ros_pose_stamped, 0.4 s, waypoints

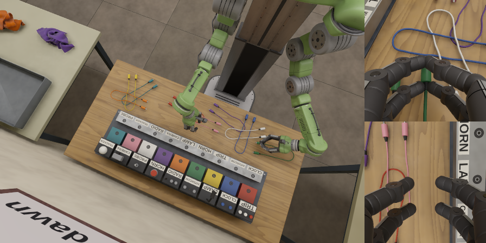R 482 -155 155, 0 26 -97, 100 0 0, 24, tips 18 -20 146, 18 20 147, -18 20 147, -18 -20 147. L 414 236 71, 15 -75 -65, -98 -20 0, 0, tips 18 4 145, 18 -5 145, -18 -8 146, -18 10 147. Base. Camera 750 -108 1237, -23 -10 -97, -40 92 0
right_pose: {position: {x: 0.4825, y: -0.1554, z: 0.1549}, orientation: {x: -0.702, y: -0.700, z: -0.094, w: 0.092}}
right_gripper: {position: 0.0239}
right_thumb: {thumb_x: 0.0184, thumb_y: -0.0199, thumb_z: 0.1464}
right_index: {index_x: 0.0184, index_y: 0.0199, index_z: 0.1468}
right_middle: {middle_x: -0.0184, middle_y: 0.0199, middle_z: 0.1468}
right_ring: {ring_x: -0.0184, ring_y: -0.0199, ring_z: 0.1468}
left_pose: {position: {x: 0.4136, y: 0.2357, z: 0.0712}, orientation: {x: 0.704, y: -0.573, z: 0.325, w: 0.265}}
left_gripper: {position: 0.0000}
left_thumb: {thumb_x: 0.0184, thumb_y: 0.0039, thumb_z: 0.1452}
left_index: {index_x: 0.0184, index_y: -0.0055, index_z: 0.1452}
left_middle: {middle_x: -0.0184, middle_y: -0.0075, middle_z: 0.1464}
left_ring: {ring_x: -0.0184, ring_y: 0.0102, ring_z: 0.1467}
base: {forward: 0.0000, left: 0.0000, turn_left: 0.000}

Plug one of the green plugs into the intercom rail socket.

right_pose: {position: {x: 0.4834, y: -0.1557, z: 0.1542}, orientation: {x: -0.702, y: -0.700, z: -0.094, w: 0.092}}
right_gripper: {position: 0.0241}
right_index: {index_x: 0.0184, index_y: 0.0202, index_z: 0.1469}
right_middle: {middle_x: -0.0184, middle_y: 0.0202, middle_z: 0.1469}
right_ring: {ring_x: -0.0184, ring_y: -0.0202, ring_z: 0.1469}
left_pose: {position: {x: 0.4147, y: 0.2330, z: 0.0926}, orientation: {x: 0.723, y: -0.590, z: 0.280, w: 0.226}}
left_thumb: {thumb_x: 0.0184, thumb_y: -0.0196, thumb_z: 0.1301}
left_index: {index_x: 0.0184, index_y: 0.0289, index_z: 0.1205}
left_middle: {middle_x: -0.0184, middle_y: 0.0297, middle_z: 0.1203}
left_ring: {ring_x: -0.0184, ring_y: -0.0292, ring_z: 0.1197}
base: {forward: -0.0004, left: -0.0004, turn_left: 0.000}
